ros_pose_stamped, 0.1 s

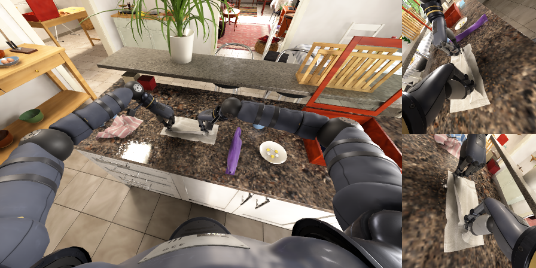R 549 -66 39, 2 2 -100, 73 69 2, 0, tips 13 39 125, 25 47 125, 5 50 126, -10 43 56, -22 42 51. L 586 111 39, -1 -2 -100, 19 98 -2, 0, tips 16 -47 123, 26 -51 126, 5 -41 122, -10 -43 56, -22 -41 51. Base. Head -6 52. Camera 125 -7 547, 62 -6 -78, -10 -100 0
right_pose: {position: {x: 0.5494, y: -0.0656, z: 0.0388}, orientation: {x: 0.396, y: 0.918, z: 0.011, w: 0.005}}
right_gripper: {position: 0.0000}
right_thumb: {thumb_x: 0.0132, thumb_y: 0.0386, thumb_z: 0.1249}
right_index: {index_x: 0.0245, index_y: 0.0471, index_z: 0.1247}
right_middle: {middle_x: 0.0047, middle_y: 0.0496, middle_z: 0.1256}
right_ring: {ring_x: -0.0097, ring_y: 0.0429, ring_z: 0.0558}
right_little: {little_x: -0.0218, little_y: 0.0415, little_z: 0.0508}
left_pose: {position: {x: 0.5864, y: 0.1109, z: 0.0388}, orientation: {x: -0.095, y: -0.995, z: 0.009, w: 0.002}}
left_gripper: {position: 0.0000}
left_thumb: {thumb_x: 0.0159, thumb_y: -0.0471, thumb_z: 0.1231}
left_index: {index_x: 0.0263, index_y: -0.0507, index_z: 0.1259}
left_middle: {middle_x: 0.0050, middle_y: -0.0408, middle_z: 0.1221}
left_ring: {ring_x: -0.0098, ring_y: -0.0432, ring_z: 0.0560}
left_little: {little_x: -0.0215, little_y: -0.0415, little_z: 0.0507}
base: {forward: 0.0000, left: 0.0000, turn_left: 0.000}
head: {pan: -0.099, tilt: 0.902}

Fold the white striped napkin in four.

right_pose: {position: {x: 0.5428, y: -0.0629, z: 0.0336}, orientation: {x: 0.396, y: 0.918, z: 0.011, w: 0.004}}
right_thumb: {thumb_x: 0.0162, thumb_y: 0.0560, thumb_z: 0.1192}
right_index: {index_x: 0.0215, index_y: 0.0406, index_z: 0.1222}
right_middle: {middle_x: 0.0057, middle_y: 0.0421, middle_z: 0.1214}
right_ring: {ring_x: -0.0098, ring_y: 0.0431, ring_z: 0.0557}
right_little: {little_x: -0.0215, little_y: 0.0415, little_z: 0.0507}
left_pose: {position: {x: 0.5818, y: 0.1134, z: 0.0336}, orientation: {x: -0.104, y: -0.995, z: 0.009, w: 0.002}}
left_thumb: {thumb_x: 0.0162, thumb_y: -0.0579, thumb_z: 0.1189}
left_index: {index_x: 0.0216, index_y: -0.0404, index_z: 0.1220}
left_middle: {middle_x: 0.0055, middle_y: -0.0395, middle_z: 0.1216}
left_ring: {ring_x: -0.0099, ring_y: -0.0435, ring_z: 0.0559}
left_little: {little_x: -0.0211, little_y: -0.0415, little_z: 0.0506}
